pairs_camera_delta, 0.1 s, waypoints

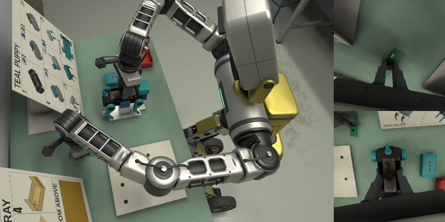R -149 -69 902, -26 56 78, -43 -80 42, 36. L -292 139 902, -12 51 85, -47 -78 41, 15. Base. Camera 888, 11 -51 -85

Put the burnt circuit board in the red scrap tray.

R: rotation rx=+0.6 ry=+0.4 rz=-0.2 grip=-25 | L: position x=+0 y=+0 z=+0 rotation rx=+0.2 ry=-0.1 rz=-0.9 grip=-4 | base forward=+0 left=+0 turn_left=+0.0
